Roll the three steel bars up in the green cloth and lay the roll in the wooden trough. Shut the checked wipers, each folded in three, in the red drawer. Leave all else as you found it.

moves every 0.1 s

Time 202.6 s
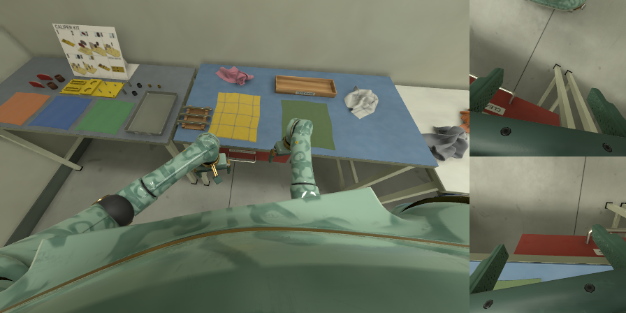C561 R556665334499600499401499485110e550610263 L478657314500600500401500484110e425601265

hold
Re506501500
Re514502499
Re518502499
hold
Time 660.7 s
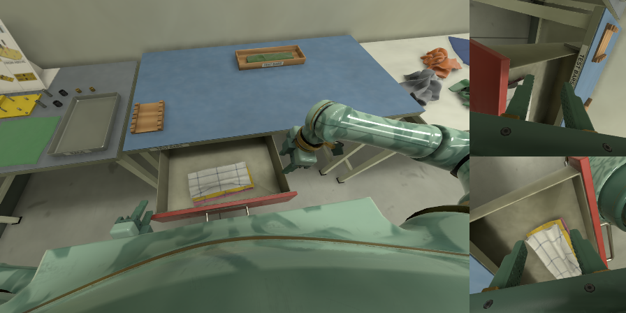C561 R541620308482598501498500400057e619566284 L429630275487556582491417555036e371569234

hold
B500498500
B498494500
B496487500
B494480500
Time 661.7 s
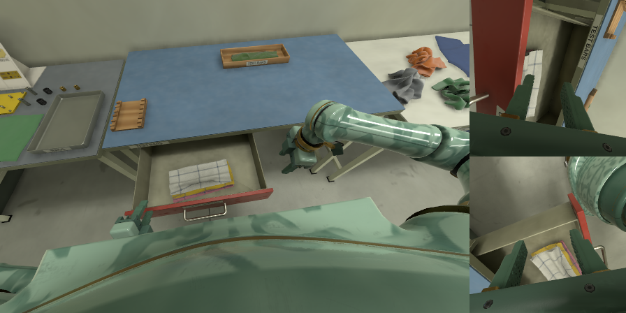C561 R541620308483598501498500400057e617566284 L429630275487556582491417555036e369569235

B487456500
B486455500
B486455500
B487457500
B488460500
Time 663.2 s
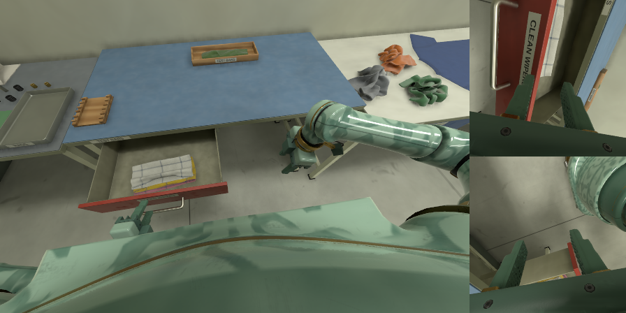C561 R541620308483598501498500400057e619566284 L429630275487556582491417555036e371569234

L501508497
L500517495499500500500
L500523494
L501527493498500499500
L501528494497500499500
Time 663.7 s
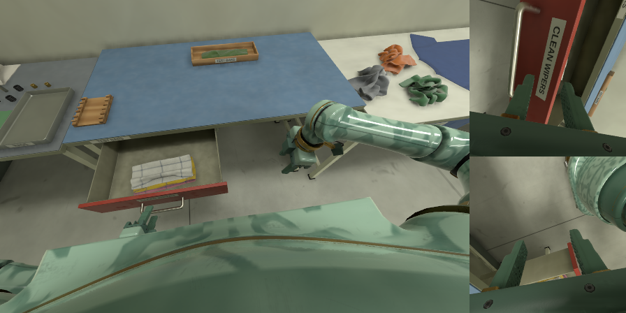C561 R541620308483598501498500400057e619566284 L430640273488557581491418556036e373573235

L500527496e508511507
L500525499498500500500
L499523503497500500500
L498522505
L498520506498500500500
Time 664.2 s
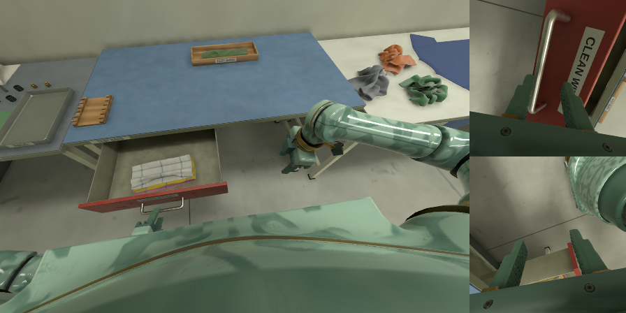C561 R541620308483598501498500400057e619566284 L429655273488560579491420560036e377579238

L499515505
L500509505
L500505502
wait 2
L500499500
hold
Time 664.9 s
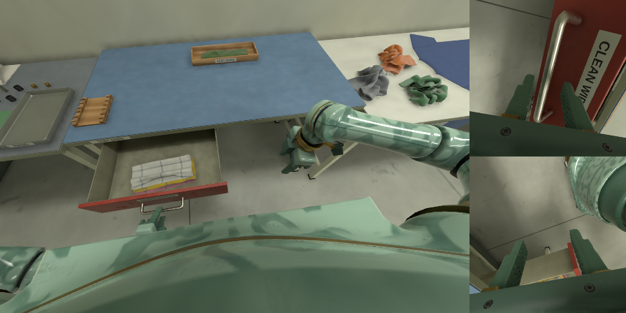C561 R541620308483598501498500400057e619566284 L429658275488561578491421560036e379580239

hold
L499504504
L498508509
L498509512e504502510
L498510512
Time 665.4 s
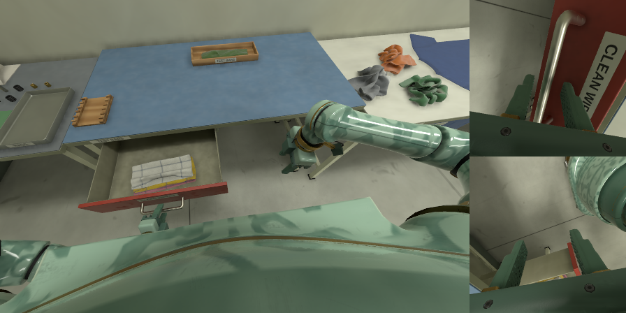C561 R541620308483598501498500400057e619566284 L428662279488561578491421560036e380581242

L499508510
L499506507
hold
hold
L500500500499500500484
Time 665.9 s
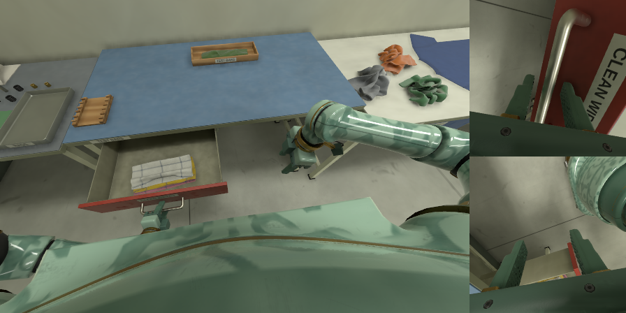C561 R541620308483598501498500400057e619566284 L428664282488561578491421560036e381582244

L500500500
L500500499500500500500
hold
L500499500
L500499500500500500480
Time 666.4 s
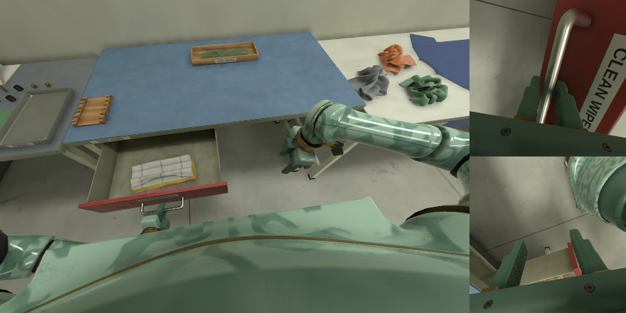C561 R541620308483598501498500400057e619566284 L428664282488562578490421561011e381582244

hold
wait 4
L500499504
L499499507
L498499512
L497499517
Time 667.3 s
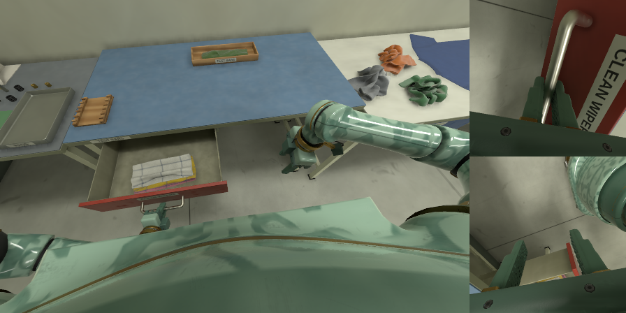C561 R541620308483598501498500400057e619566284 L427664284488562578490422561012e381581245

L497499520
L497499520
L497499521e501496512
L497499522e502496513
L497499523e502496512
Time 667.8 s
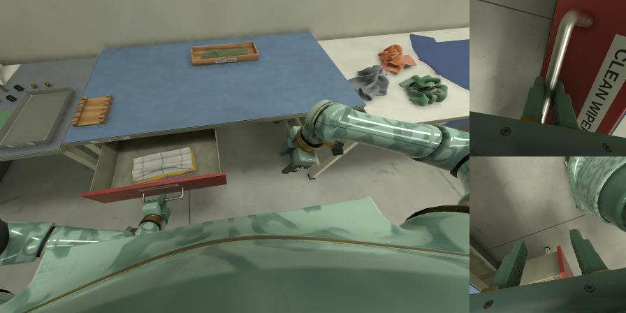C561 R541620308483598501498500400057e619566284 L426664292488562577490422561012e381579250

L497499523
L496499525
L496499528
L496499530
L496500531
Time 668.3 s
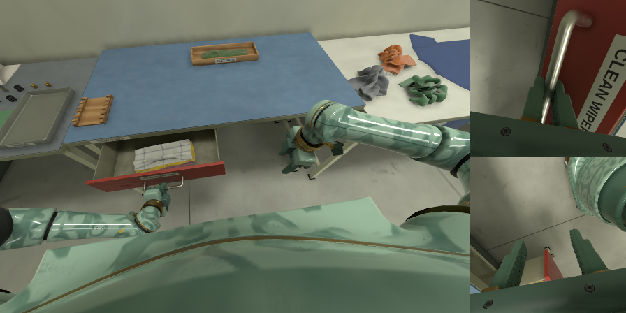C561 R541620308483598501498500400057e619566284 L424664304488562577490422561012e382577255

L496500532e505495517
L495500532e506495518
L495500533e507496516
L495500533e507496515
L496500532e508497515
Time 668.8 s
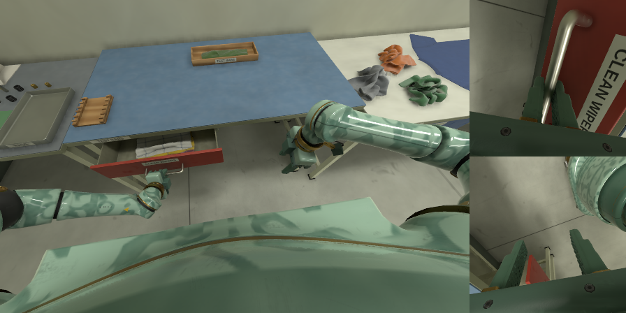C561 R541620308483598501498501400057e619566284 L421664322488562578490422561012e385574263

L496500532e508497514
L496500531e509498514
L496500530e509498514
L497500528e509498513
L497500526e509499512
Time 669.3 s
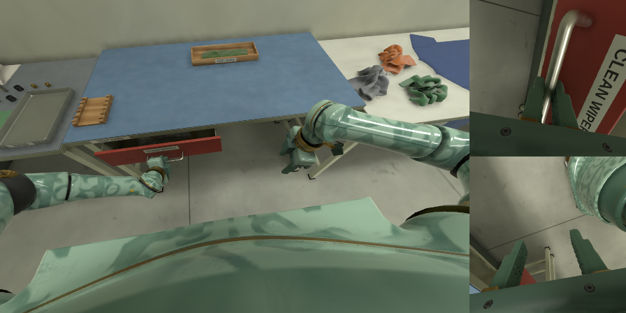C561 R541620308483598501499500400057e619566284 L419664337488562578490421561012e389573270

L497500523e509499510
L498500520e509500509
L499500517e508500508
L499500514
L499500512
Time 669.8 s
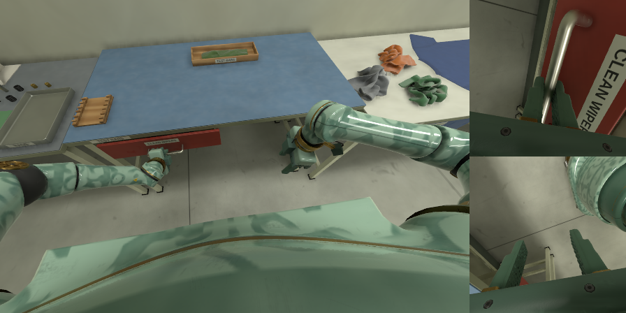C561 R541620308483598501498500400057e619566284 L417664346488562578490421561012e392572274

L500500511
L500500510
L500500509
L500500507
L501500506
